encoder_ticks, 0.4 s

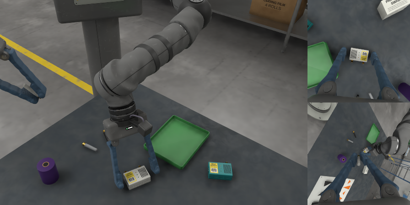R joints 106 56 -101 93 -75 78 -164, 569 -205 224, 7 60 -80, 10 79 60, 8. L joints 82 4 -93 61 -144 90 47, 701 -4 24, 38 8 -92, 20 -98 0, 84. Camera 1153 -84 653, -74 20 -65, 26 97 1
3249,2682,894,3106,1196,2941,178,8,2975,2097,987,2746,406,3069,2586,84

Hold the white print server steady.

3249,2682,894,3105,1196,2941,178,0,2974,2096,987,2744,406,3068,2586,45
